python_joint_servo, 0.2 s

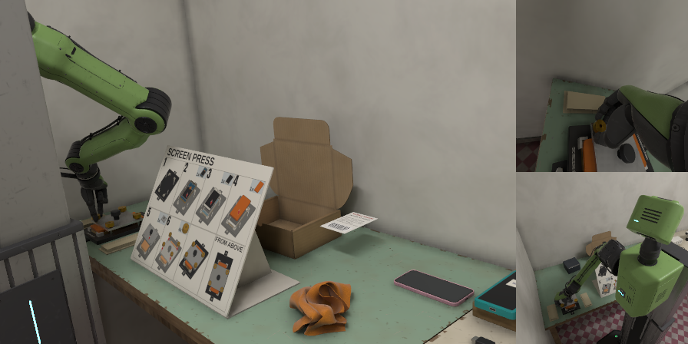R joints -37 46 113 -57 78, 285 -408 49, -2 2 -100, 73 -68 -2, 21, tips 12 28 124, 25 63 125, 7 65 126, -10 43 55. Torso joints 788. Base. Camera -1096 344 528, 66 -70 -26, -74 -66 -10
arm.servo_j([-0.653, 0.799, 1.981, -0.995, 1.358])
arm.gripper.move(0.021)
arm.move_thumb(0.012, 0.028, 0.124)
arm.move_index(0.025, 0.063, 0.125)
arm.move_middle(0.007, 0.065, 0.126)
arm.move_ring(-0.010, 0.043, 0.055)
torso.move(0.788)
base.move(0.000, 0.000, 0.000)

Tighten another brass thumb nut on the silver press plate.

arm.servo_j([-0.653, 0.798, 1.981, -0.996, 1.358])
arm.gripper.move(0.029)
arm.move_thumb(0.014, 0.024, 0.124)
arm.move_index(0.025, 0.068, 0.125)
arm.move_middle(0.007, 0.069, 0.126)
arm.move_ring(-0.010, 0.042, 0.059)
